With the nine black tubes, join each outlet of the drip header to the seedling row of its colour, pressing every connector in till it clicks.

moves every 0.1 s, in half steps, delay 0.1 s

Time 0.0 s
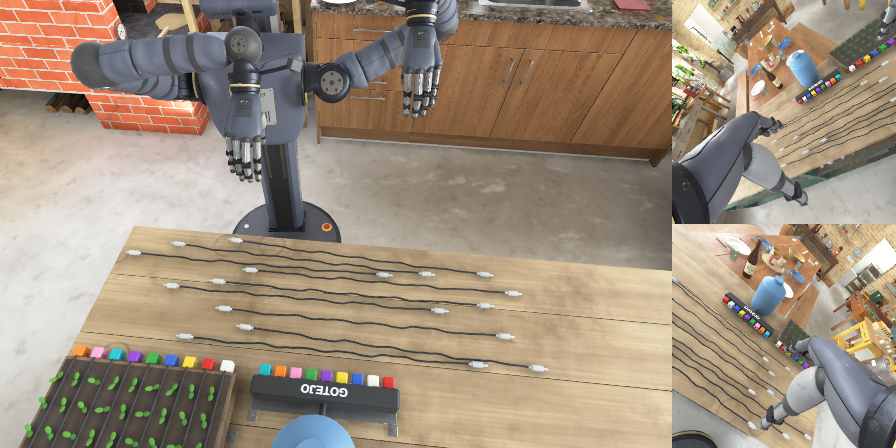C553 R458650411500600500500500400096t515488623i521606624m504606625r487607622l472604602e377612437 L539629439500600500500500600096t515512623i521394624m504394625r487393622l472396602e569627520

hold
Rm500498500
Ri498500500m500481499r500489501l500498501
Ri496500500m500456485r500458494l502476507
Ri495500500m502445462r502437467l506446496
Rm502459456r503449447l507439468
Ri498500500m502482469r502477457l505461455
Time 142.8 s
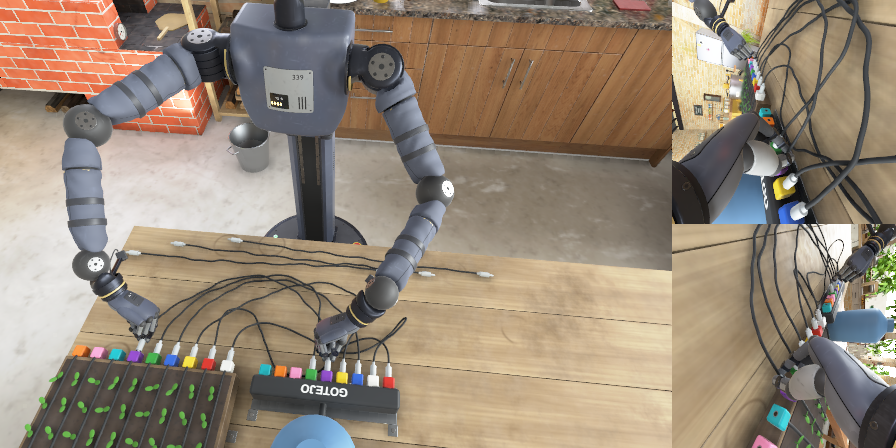C553 R382736342483584449598517494000t520542624i518558627m506545563r490542556l478542551e361644428 L498736331495585447600501491000t517459625i516443626m506455563r490458556l478459551e563687419

R488494454
R488494456
hold
R487492458 L498502500
hold
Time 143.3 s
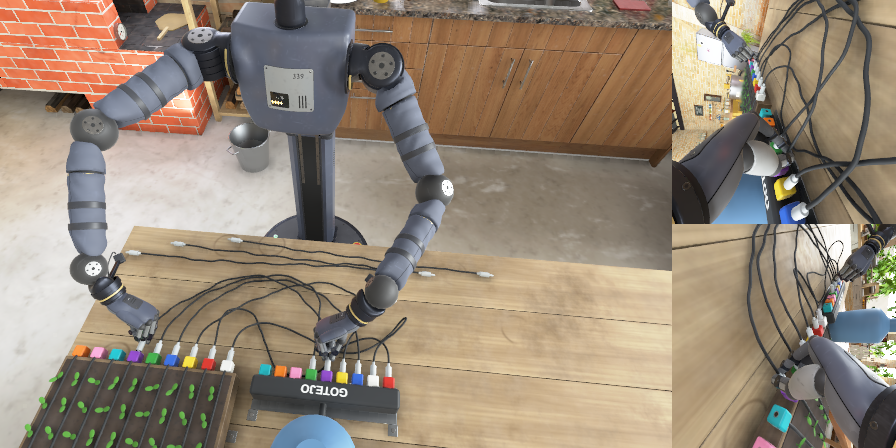C553 R382737341484586451599516496000t522542624i519558627m506545563r490542556l478542551e363646426 L497736332495584447600501491000t516459625i516443626m506455563r490458556l478459551e563687419

L499504498
hold
R487490458
R487486460 L497504497
R485484458
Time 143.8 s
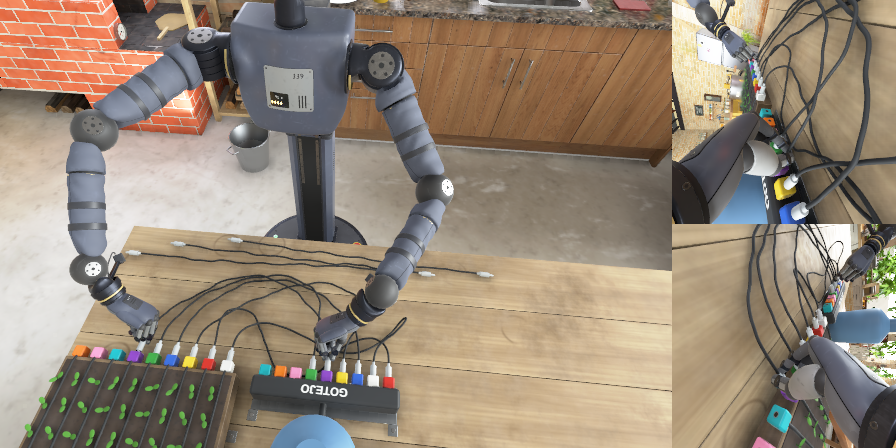C553 R382737341484586451599516496000t522542624i519558627m506545563r490542556l478542551e363646426 L498736332495584446600501491000t516459625i516442626m506455563r490458556l478459551e563687419

R486484456
R487484452
R485484449
hold
hold
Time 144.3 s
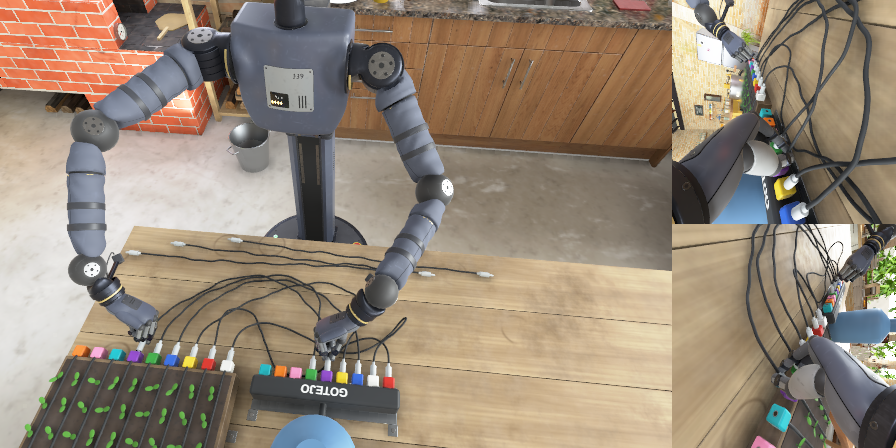C553 R382737341484586452599517497000t523544624i520559627m506545563r490542556l478542551e364646426 L497736332495584446600501491000t516459625i516442626m506455563r490458556l478459551e563687419

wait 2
R485480451
R483478451
R483478449
R488482454
hold
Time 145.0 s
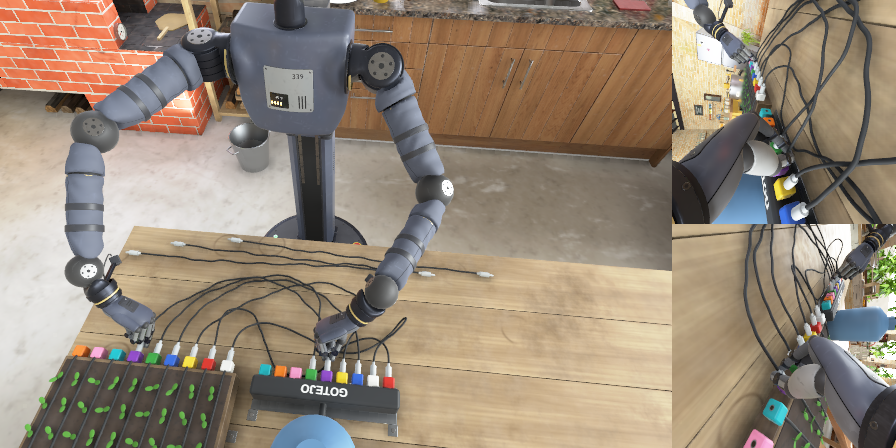C553 R381736339483585451598517496000t529546622i518564628m506545563r490542556l478542551e365646425 L497736332495584447600501491000t516459625i516443626m506455563r490458556l478459551e563687419

R489486467
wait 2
R492486465
hold
R489488467
hold
R490488471
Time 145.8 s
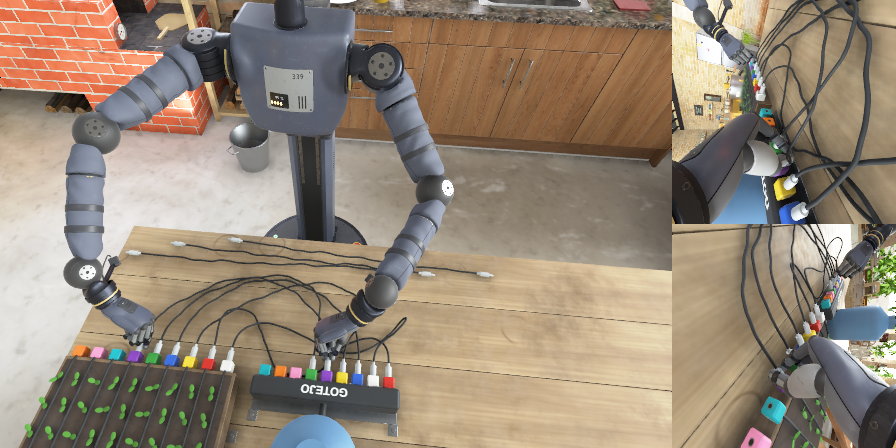C553 R380735338483585451598517496000t531546622i518564628m506545563r490542556l478542551e365647425 L497736332495584447600501491000t516459625i516442626m506455563r490458556l478459551e563687419

R494494480
R498500491
R499500498
R500498502
R500498500
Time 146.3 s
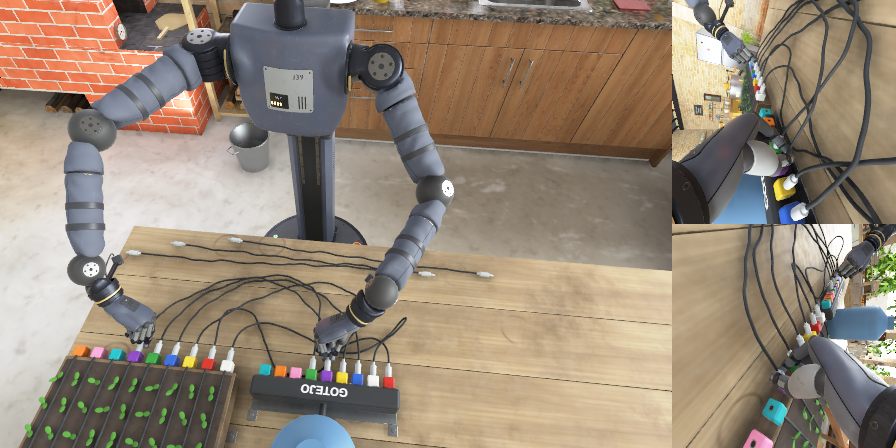C553 R381736339482584449598517494000t527545623i517563628m506545563r490542556l478542551e363645426 L497736331495585447600501491000t516459625i516443626m506455563r490458556l478459551e563687419

R499498498
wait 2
Lt500488496i502513495m500500501r500499500l500500501
Lt499497498i501505497m500501505r500501504l500500503
Lt499508500i500496499m500501509r500502508l501502507
Lt499512500i500494500m500501506r500501506l501501504
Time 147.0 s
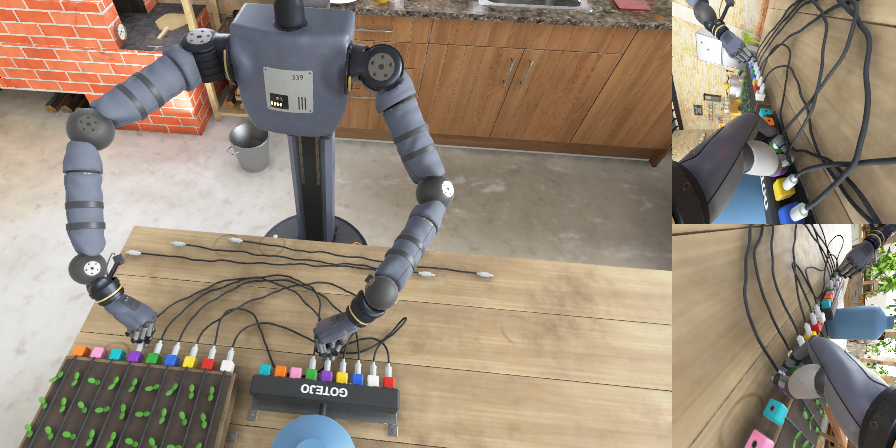C553 R381736339482584449598517494000t525545623i516563628m506545563r490542556l478542551e362645427 L497736331495585447600501491000t516459625i516442626m506455565r490458557l478459552e563687420

R499496496 Lt499512500i499493500r500500503
Lt499507500i499496500m500500502r500500502l500500502
Lt500502500
L502500500m500500502r500500502
Lm500500502r500500502l500500501
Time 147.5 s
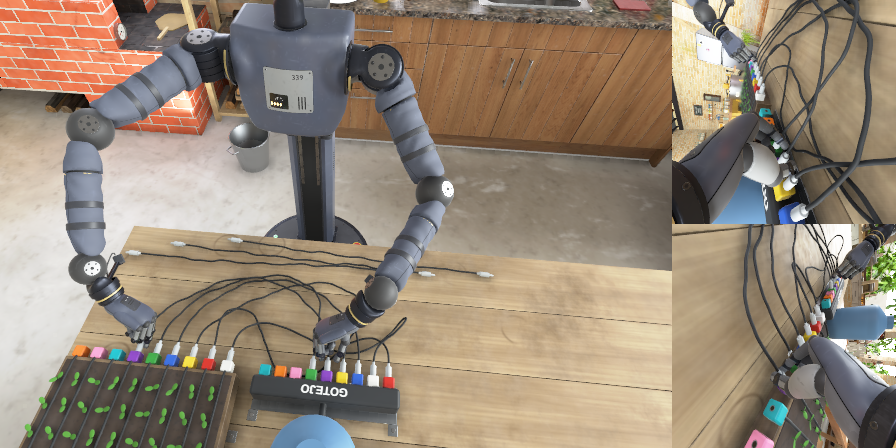C553 R381736339482584449598517493000t525545623i516563628m506545563r490542556l478542551e362645427 L497736331495585447600501491010t515471624i515436625m506456572r490459564l479460558e563687419

Ll500500501
L500490502
L501472506
L502456509
L501444513
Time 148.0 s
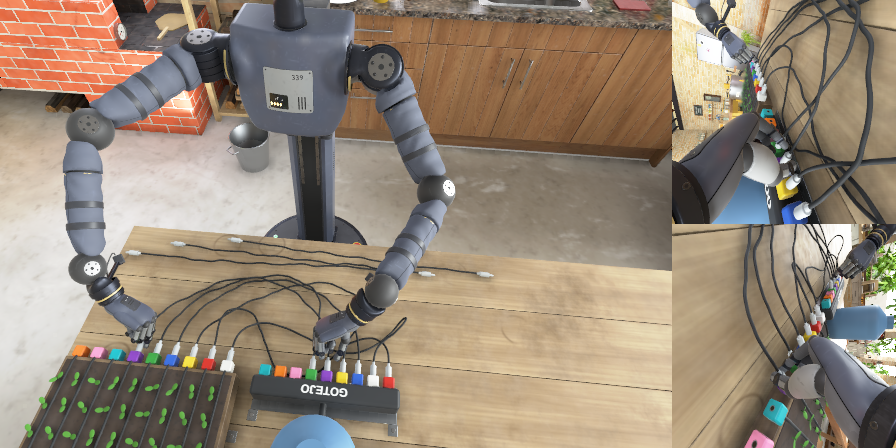C553 R381736339482584449598517494000t525545623i516563628m506545563r490542556l478542551e362645427 L497733332495585447600501491010t515471624i515435625m506456574r490459566l478460559e564686420

L502438511
L500440508
L501456506
L500480502
hold
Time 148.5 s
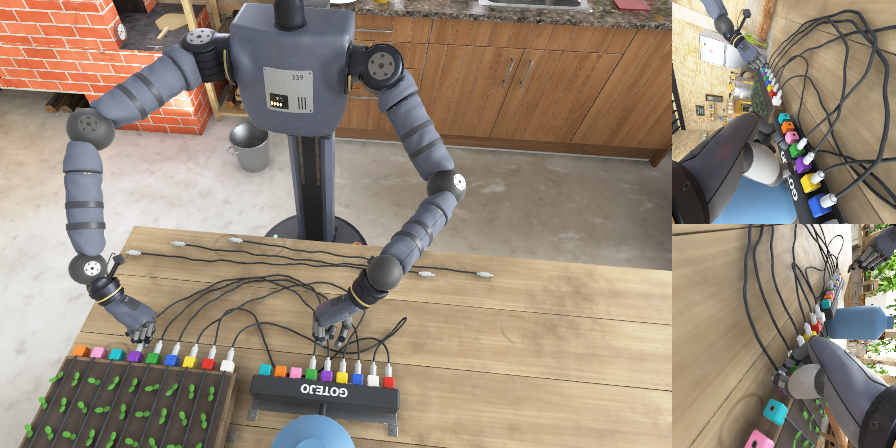C553 R381736339482584449598517494000t525545623i516563628m506545563r490542556l478542551e362645427 L498719335495585447600501491010t515471624i515435625m506456574r490459566l478460559e569681419

hold
L500500500
L498498500
L496494501498502501500
L491488502495502505500e508494500
L485480503491504510500e515488499
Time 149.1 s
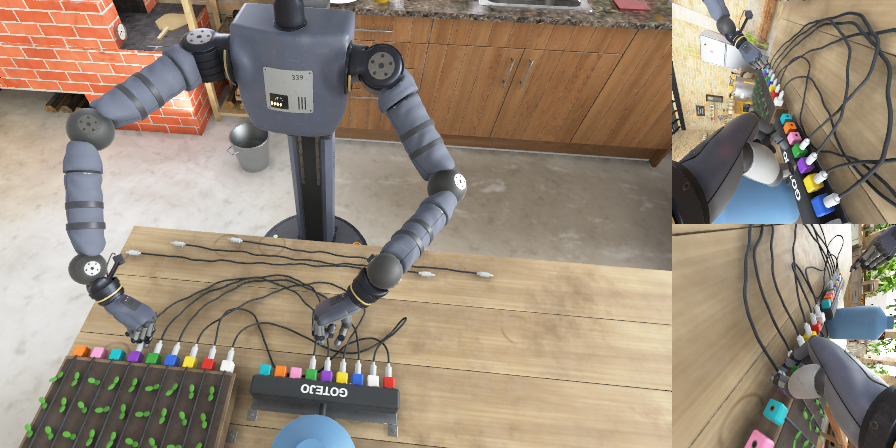C553 R381736339482584449598517494000t525545623i516563628m506545563r490542556l478542551e362645427 L497718335494584447600501490010t515471624i515435625m506456574r490459566l478460559e569681419

L479470503489506514500e518482500
L475462509488506518500e524476502
L474454512484506523500e530472505
L474450516486504525500e534468506
L477448519485502527500e537464509
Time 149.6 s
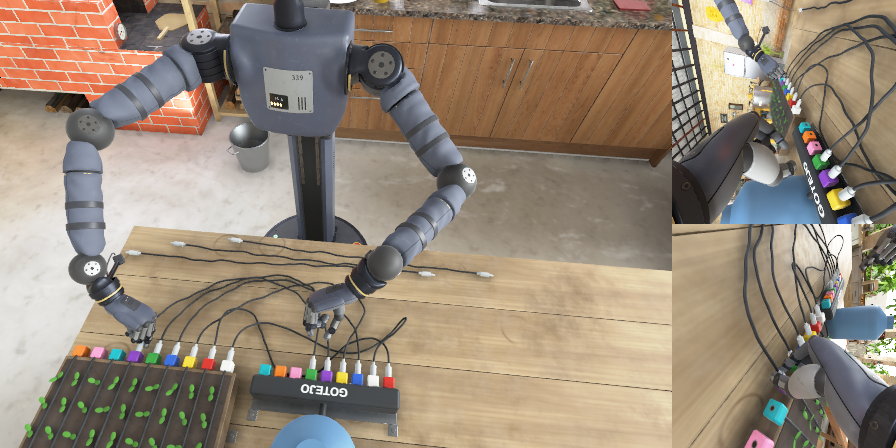C553 R381736339482584449598517494000t525545623i516563628m506545563r490542556l478542551e362645427 L491709336480576439598514485010t515471624i515435625m506456574r490459566l478460559e575676420

L485448521486498532500e540462513
L496450524488492532500e543458518
L509454523493484531500e544458523
L524460520497476532500e545454527
L543470516501468529500
